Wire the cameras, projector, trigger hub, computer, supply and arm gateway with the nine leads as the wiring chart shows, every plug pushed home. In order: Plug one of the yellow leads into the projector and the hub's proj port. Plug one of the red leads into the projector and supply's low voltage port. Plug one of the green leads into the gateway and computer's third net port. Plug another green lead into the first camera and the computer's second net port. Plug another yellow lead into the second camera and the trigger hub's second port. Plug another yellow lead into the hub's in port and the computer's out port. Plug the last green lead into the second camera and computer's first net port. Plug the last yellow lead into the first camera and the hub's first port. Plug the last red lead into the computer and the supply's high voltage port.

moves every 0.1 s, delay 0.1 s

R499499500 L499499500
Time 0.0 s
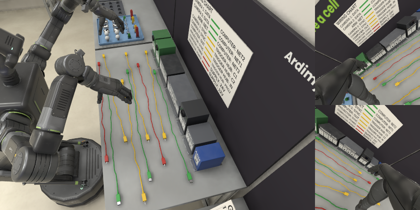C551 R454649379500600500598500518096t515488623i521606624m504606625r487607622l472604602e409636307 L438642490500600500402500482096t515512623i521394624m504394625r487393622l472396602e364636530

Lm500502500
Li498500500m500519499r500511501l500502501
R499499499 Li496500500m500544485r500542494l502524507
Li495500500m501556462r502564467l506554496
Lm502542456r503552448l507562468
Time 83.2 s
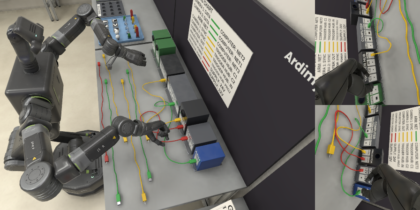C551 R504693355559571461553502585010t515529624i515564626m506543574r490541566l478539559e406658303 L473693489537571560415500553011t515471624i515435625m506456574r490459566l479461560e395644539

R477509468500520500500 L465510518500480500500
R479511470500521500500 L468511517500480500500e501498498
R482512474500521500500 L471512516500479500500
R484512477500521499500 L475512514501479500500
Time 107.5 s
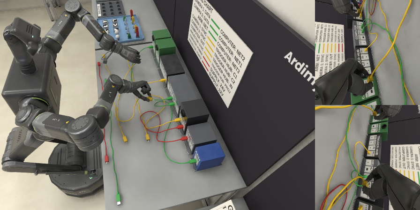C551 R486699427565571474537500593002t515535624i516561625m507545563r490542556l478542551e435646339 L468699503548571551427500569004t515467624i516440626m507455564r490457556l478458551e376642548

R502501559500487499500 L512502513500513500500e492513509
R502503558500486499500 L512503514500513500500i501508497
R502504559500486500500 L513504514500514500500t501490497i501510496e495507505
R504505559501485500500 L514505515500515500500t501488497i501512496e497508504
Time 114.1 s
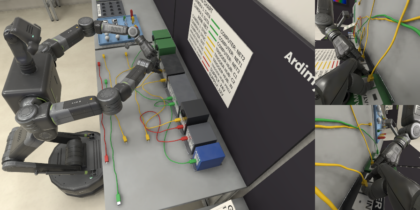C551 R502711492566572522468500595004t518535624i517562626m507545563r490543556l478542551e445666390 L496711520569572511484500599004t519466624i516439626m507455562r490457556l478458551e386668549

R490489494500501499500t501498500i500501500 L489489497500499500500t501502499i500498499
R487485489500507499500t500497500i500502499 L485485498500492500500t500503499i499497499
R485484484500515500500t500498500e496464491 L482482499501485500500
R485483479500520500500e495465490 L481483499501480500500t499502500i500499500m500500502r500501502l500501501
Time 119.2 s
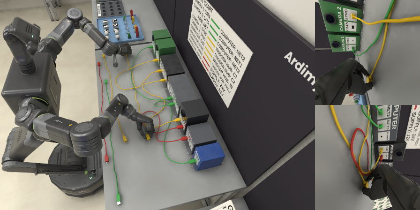C551 R485720378518571432597500525004t514534625i515563625m506544574r490541566l478539559e435650336 L443720548484571569403500477004t515467625i515438626m506457574r490460566l479461559e369658556

Rt502515495i502486496m500500497r500500497l501500497 Lt502486494i503514494r500500497l501500497
Rt502518493i503482494 Lt501491497i501508497m500500497
Rm500500497r500500497 Lt500494498i500506498m500500497r500500497l501499498
Rt502517494m500500497r500500497l501501497 Lm500500497r500500497l500500498
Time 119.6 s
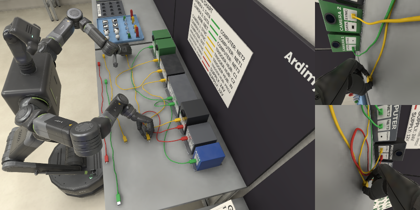C551 R485720378518571432597500525002t515535624i515561625m506544572r490540564l479539557e435650336 L443720548484571569403500477003t515465624i516439625m506457571r490460563l479461557e369658556

Rm500500497 Lm500500497l500500498
Rm500500497r500500497 Lm500500497r500500497l500500498
Rm500500497r500501497l500500498
Lm500500497r500499498l500499498
Rm500500497r500501497l500500498
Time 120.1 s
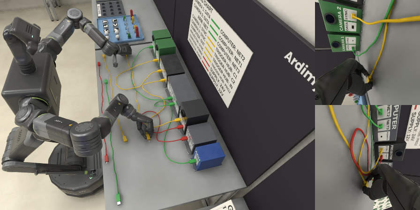C551 R485720378518571432597500525002t515536624i516561625m506544567r490541559l479540553e435650336 L443720548484571569403500477003t515466624i516439625m507456567r491460559l479460554e369658556

R499499500 L499499500
Rm500500497r500501498l500501499 Lm500499498r499499499l500499499
hold
R499499500
Rm500501499r499501499l500501499 Lt501493498r500499499
hold
R499495501 L500494499
R499487503 L501486497
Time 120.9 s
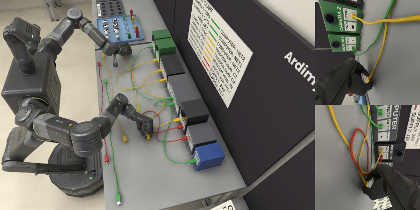C551 R485720379518571432597500525002t515536624i516561625m507545563r490543556l478541551e435650336 L443720548484571569403500477004t515466624i516439625m507455564r490458557l478458552e368659556

R499478507500497500500 L504477493500504500500
R499473513500491500500e494485498 L506473487500510500500
R500472518500484500500e492484497 L509473481500516500500
R501475522500480500500e492487495 L512475476500520500500
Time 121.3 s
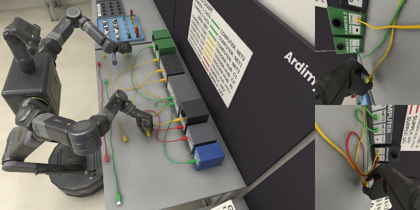C551 R485714381521571433596500529003t515536624i516561625m507545563r490543556l478542551e434647335 L444714546487571570402499483004t515466624i516439625m507455564r490458557l478458552e367656556

R502478526500479500500e494490497 L515478473500522500500
R502480530500478500500e496492500 L518479469500522500500
R503482534500478500500e498492503 L520482466499522500500t501492498i501508498
R503484536501478500500e499494503 L522485464499522500500t501493498i501506498r500499499l500500499
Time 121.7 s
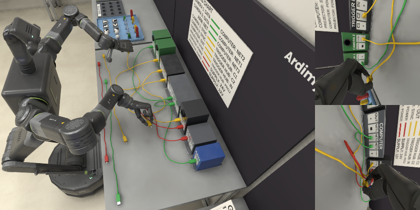C551 R486705391538571440584500554003t515536624i516561625m507545563r490543556l478542551e432642334 L451705536506571571400499509004t515466624i516439625m507455564r490458557l478458552e366653556

R504486538501479500500e502496508 L524487463499522499500t501492498i501508498m500500499
R504489540501479499500e503496509 L525489461500522499500t501490497i501510497
R505492542501478499500 L526491460500522499500t502488496i502511496e517491490
R505494542501478500500 L526494459500522500500t502486496i502513496
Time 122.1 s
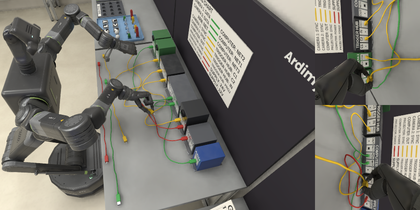C551 R488701406553571453566500575003t515536624i516561625m507545563r490543556l478542551e432640337 L460701522526571566407500537004t515466624i516440625m507455563r490457556l478458551e370651554

R505496542500478500500 L526496459500522500500t502485495i502514495
R506498541500479500500 L526498459499522500500t502484495i502515495
R506500540501478500500 L526500461499522499500
R507502540501478500500e508504515 L526502462499522499500e520498487
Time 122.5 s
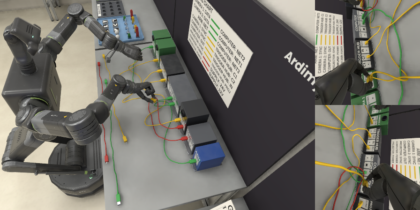C551 R491699423564571470543500590003t515536624i516561625m507545563r490543556l478542551e435640342 L471699507543571556422499562003t514465624i516440625m507455563r490457556l478458551e378648550

R507505538501478499500e508505516 L526505464500522499500
R508507535500479499500e508505517 L526506467500522500500
R509510532500478500500e507504517 L525510471500522500500
R510510529501478500500e505499519 L524511474499522500500
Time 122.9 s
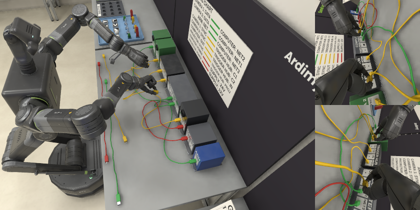C551 R495701439570571489516500599003t515536624i516561625m507545563r490543556l478542551e438642348 L482701492557571541442499582003t514465624i516440625m507455563r490457556l478458551e386647544

R510511524501480500500e505500519 L521512479499521500500
R509510518501483500500e504502516 L518509486499518499500e515503490
R509510513500485500500e506509511 L515508491500515499500e513518497
R510510511501487500500e508518507 L514510493500512499500
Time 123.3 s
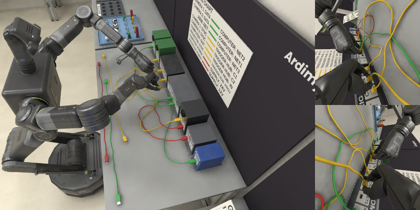C551 R499705449570571507490500599003t515536624i516561625m507545563r490543556l478542551e440642355 L491706484566571524466500594003t514465624i516440625m507455563r490457556l478458551e392646538

R513512510 L516513495500508500500
R511512507 L514512496
R506508504 L508508498
R501502501500499499500 L501502499500501499500t503487496i502513496
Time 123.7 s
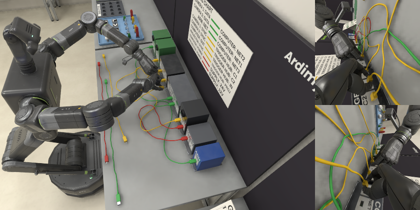C551 R503710454569571516478499598003t515536624i516561625m507545563r490543556l478542551e442649358 L498711481568571516477500597003t514465624i516440625m507455563r490457556l478458551e397656537

Lt503492498i501507498
Lt503494498i501506498
hold
Lm500500501
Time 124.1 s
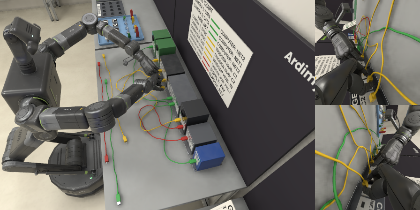C551 R504711454569570516477499597003t515536624i516561625m507545563r490543556l478542551e443650358 L498711481569571515478500598004t515466624i516439625m507455563r490457556l478458551e397657537

Lt501493498l501500501
L499498499
hold
hold
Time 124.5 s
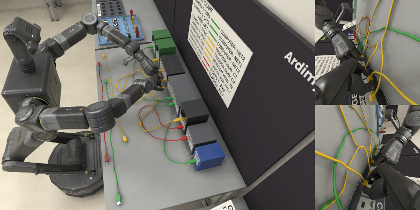C551 R504711454569571516478499597003t515536624i516561625m507545563r490543556l478542551e443650358 L498711481569571515478500598004t516466624i516439625m507455563r490457556l478458551e397657537

R501498500499501501500 L502498499500498501500
R503498500499502501500 L504497498500497502500
R505498501499502501500 L506497499500497502500
R506499501 L507498500
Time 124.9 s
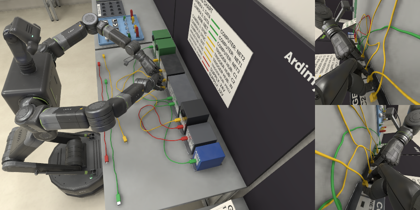C551 R505711454568571515479500598003t515536624i516561625m507545563r490543556l478542551e443650359 L499711481567572517476500597004t516466624i516439625m507455563r490457556l479458551e398656536

R504499503 L506499499
R502499503 L503499497
R501499499 L500499501
R502498495 L499498505
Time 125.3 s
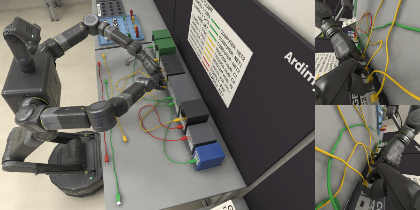C551 R507711455568572514480500598003t515536624i516561625m507545563r490543556l478542551e444652360 L501711481567573517475500597004t516466624i516440625m507455563r490457556l479458551e400657535

R502499496 L501499505
R503499500 L503499500t500492498i501507498
Lt501490497i501509497
R502499501 Lt500489497i501510497
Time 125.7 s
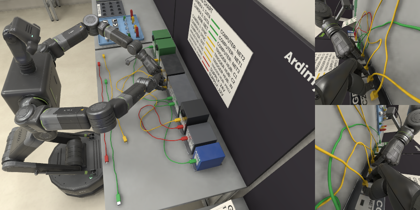C551 R507711455568572514479500598002t515536624i516561625m507545563r490543556l478542551e444653360 L502711482566573517475500597004t516466624i516440625m507455563r490457556l479458551e400658535

Lt500487496i502512496m500500499l500500499
Lt500485495i502513495
Lt500484495i502515495
Rt502526489i504475489m500500501l500500501 L501499500t501476490i504523490m500500501l500500501
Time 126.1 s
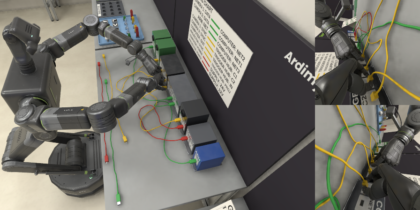C551 R507711455568572514479500598003t515536624i516561625m507545563r490543556l478542551e444653360 L502711482566573517475500597003t516466624i516440625m507455563r490457556l478458551e400658535

R502499500500501500500t504533484i506469484 L502499500500499499500t503468485i506530485
R504499500500500500500i506468484 L504499500500500499500
R505499500500498499500t504533484i504468484l501500500 L505499500500503500500i503531484m500500499
R508499499500496499500m500500499 L506499503500505500500l500500499
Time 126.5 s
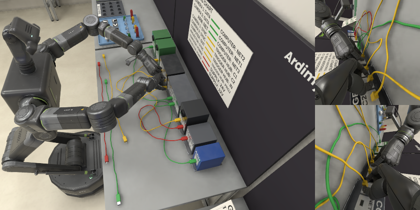C551 R508711455568572514479500598002t515536624i516560625m507545563r489543556l478542551e444653361 L502711482567572517475500597002t516465624i516440625m507455564r490457556l478458552e400658535

R508500498500495500500 L506499503500506500500
R508499498501494500500 L506498504500506499500
R509499498501495500500 L507499504500506499500
R509500498501496499500 L507500504500505499500
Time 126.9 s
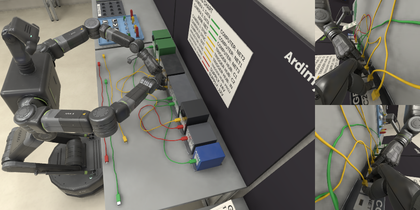C551 R509711455567572519472500596002t517536624i516560625m507545562r489543556l478542551e445660359 L503711482568573512482500598002t518464624i517440625m507455562r490457556l478458551e401663535

R510500499500498499500 L508500504
R510500499500499499500 L509500504
R511500500t500532484 L509500504t498470485
L510500504501500499500
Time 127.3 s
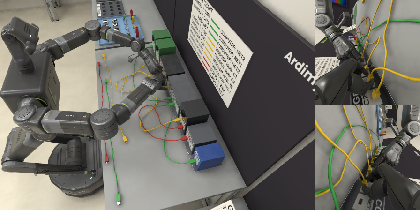C551 R510711455566572522469500595001t518537624i516561625m507545562r489543556l478542551e445663359 L504710482568573509486500599001t520464623i517440625m507455562r490457556l478458551e401667535

R510500499
L508500503
R509500499
hold
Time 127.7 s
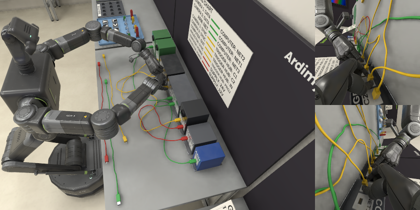C551 R510711455566572522469500595001t518537624i516561625m507545562r489543556l478542551e446664360 L505711483568573509487500599001t519463623i517440625m507455562r490457556l478458551e402667534

Lt497471486
hold
R508500499t498524490i504474489 L506499503t497478491i504525489
R502499499t499508497i501491497 L501499501t499492497i501509497
R496499498t500499500i500501500 L496499499t500501500i501500500
R495499498t500499500i499501500 L496498499t500501500i501499500
R495498498t500498500i500501500 L495497498t500502500i500499500e498494502
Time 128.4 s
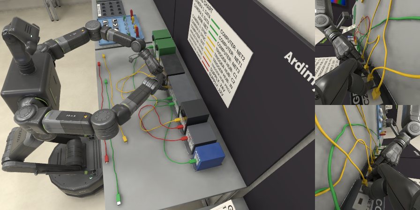C551 R510711455566572521469500595003t518536624i516563626m507545562r489543556l478542551e445663359 L505711483569572510487499599003t519465623i516438625m507455562r490457556l478458551e401666535

R492494497t500498500i500501500 L492494498500500500500i500499500e497493503
R489490494500501500500t500497500i500502500e497485494 L488490498500499500500i500499500e496488504
R485485490500507500500t500498500 L484486497500493500500
R483483485500514500500i500500499 L481483496500486500500
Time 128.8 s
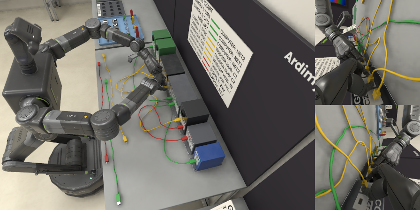C551 R508710454567572521470500595007t518534624i516566626m507545562r489543556l478542551e445660356 L503710482568572510486500599006t519467623i516436625m507455562r490457556l478458551e400663536

R482485480500517500500 L479484495500483500500e491452496
R483488478500516500500t500497500i500499500m500499504r500499504l501498502e484456497 L479487495500484500500t498503501m500501505r500502503l501501504e491460493
R484490475500516501500t498497500i499499500m500498507l501497503e490484484 L479490495500484500500t497504501i499500500m500502507r500503504l500501503e493474495
R484491468500518501500m500499508r500498507l500498505 L477492495500482501500m500502508r500501505l501502506e493484499
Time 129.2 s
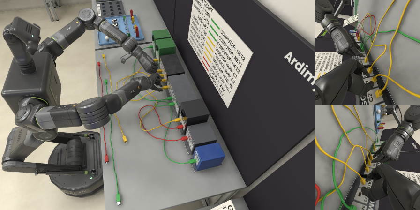C551 R502704447570571509487500599008t518532624i516566625m507545563r489542557l478541551e439639356 L495704481566572523468499595006t519467623i516436625m507456563r490457556l478459551e396647536

R483488460500520500500m500498505 L474489495500480500500t498502500m499500505r500501503l500501503e493489501
R480488453500520499500m500499503r500500503l500500503 L471488496500479500500m499499504e494494503
R479489449500520499500m500500502r500500502 L469489496500480499500t499501500m500499503r500500502l500500502e496494501
R480492448500519500500m500500502r500500502l501500502 L469491496500481499500m500500502r500500502e499496499
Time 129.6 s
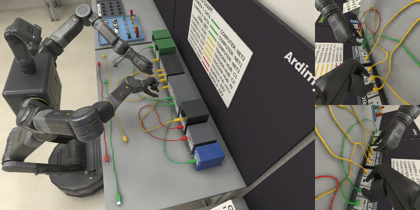C551 R496701432570571492512500599009t516530624i515565625m507542571r490541563l478539556e435640343 L486701481558572538446499584009t516470624i515436625m506457571r490460561l478460556e393643536

R481494447500518501500 L469494496500482500500i499499500m500500502e501493495
R482495447499517501500m499501502r500500502l501500502 L470495497500483500500r500500502l501500502
R482496446499516500500 L471496497501484500500r500500502
R482498446499515500500 L470497497501485500500r500500502
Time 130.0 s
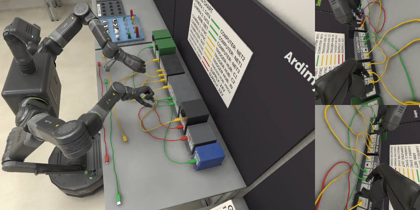C551 R489698412566571476535500594009t516530624i515565625m507542573r490541565l479539559e427641328 L474698480548572550428500569010t515471624i515435625m506457574r490459564l478461558e392640536

R482498446499515501500 L470497497501486500500
R483498446499514501500e473520464 L470498498500486500500i500501500r500500501e503489490
R482499445499514501500 L470499498500487500500
R482500445499513500500 L470500499500487501500
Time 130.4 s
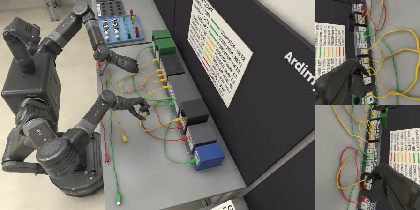C551 R482697391560571464552500585010t516530624i515565625m506543574r490541566l479539559e418646314 L463697479538571559416500554010t515471624i515435625m506457574r490460566l479461559e393637533

R482500445499513500500 L470499498501487501500
R482500446499513500500 L470500498501487500500
R483500446499513500500 L470501498501487500500
R483501446500513500500 L470502499500487500500e507491483
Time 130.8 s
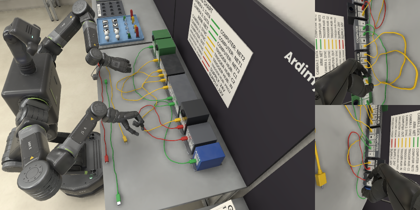C551 R475698370553571454565500576010t516530624i515565625m506543574r490541566l479539559e404657301 L451698479528571565408500540010t515471624i515435625m506457574r490460566l479461559e395634528

R482502446500513500500 L470502499500487500500e505485480
R482502447500513501500 L470502499500487500500e505485479
R482502447499513501500 L471503499501487500500e508490479
R483503447499514500500 L471504499500486500500e507488476
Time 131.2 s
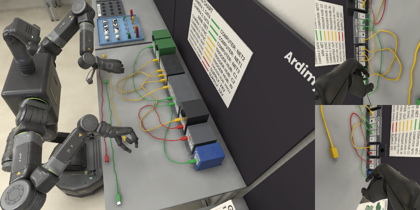C551 R469699349545571446577500564010t516530624i515565625m506543574r490541566l479539559e388671293 L440699478517571568403500524010t515471624i515435625m506457574r490460566l479461559e397630522

R483505447499515500500 L471506499500485501500e505484471
R484507446499516500500 L471507499500484501500e504482468
R484508447499517500500 L472509499501483500500
R485510451499519500500 L474511500501481500500
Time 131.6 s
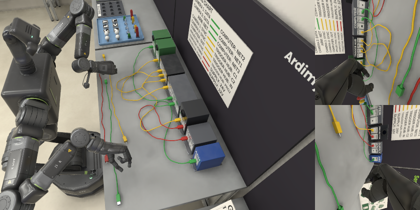C551 R462701328534571438588500548010t516530624i515565625m506543574r490541566l479539559e373685291 L428701477503571570400500505010t515471624i515435625m506457574r490460566l479461559e399624512

R487513457499519500500 L477514500500481500500e512500472
R491516467499516500500 L483516500500484501500e508497472
R494516478500510500500 L489516500500490500500e507499477
R497510490500505500500 L494511501500495500500
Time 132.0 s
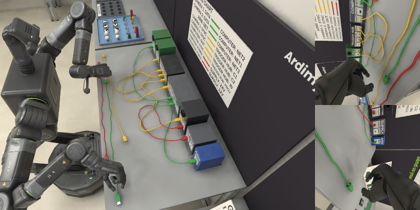C551 R456706310519571432596500527010t516530624i515565625m506543574r490541566l479539559e364691292 L419706477487571570402500482010t515471624i515435625m506457574r490460566l479461559e403624502

hold
hold
hold
hold
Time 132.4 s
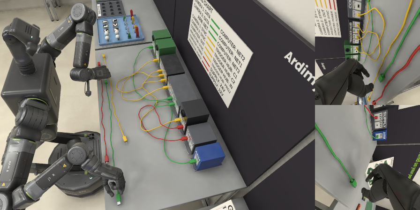C551 R455709307516571431598500522010t516530624i515565625m506543574r490541566l479539559e363692292 L417709477484570569403500477010t515471624i515435625m506457574r490460566l479461559e405624499

L500499500
hold
R500499502 L500500501
hold
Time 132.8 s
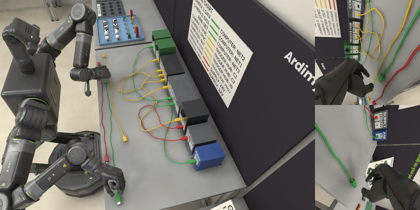C551 R456709307516571431597500522010t516530624i515565625m506543574r490541566l479539559e363692292 L417709477484570569403500478010t515471624i515435625m506457574r490460566l479461559e405624499

hold
hold
R500507500 L499508501
R500516499 L499516501500501500500
R499523498 L498523501
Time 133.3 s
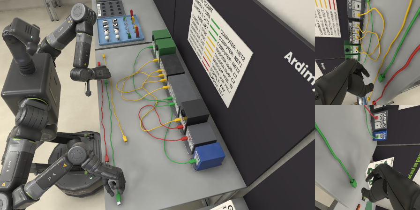C551 R456709308516571431597500522010t516530624i515565625m506543574r490541566l479539559e363692292 L417709477484571569403500477010t515471624i515435625m506457574r490460566l479461559e405625499

R500523498 L499523501499502500500
R499519499 L499520501
R500514501 L499515501
R499508501 L500508501500500500500
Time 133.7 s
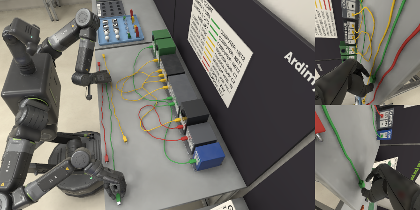C551 R456718307515571431597500522010t516530624i515565625m506543574r490541566l479539559e360692293 L417718477485571569402500480010t515471624i515435625m506457574r490460566l479461559e409631497

R500503501 L500503501
hold
Rt500499501
hold
hold
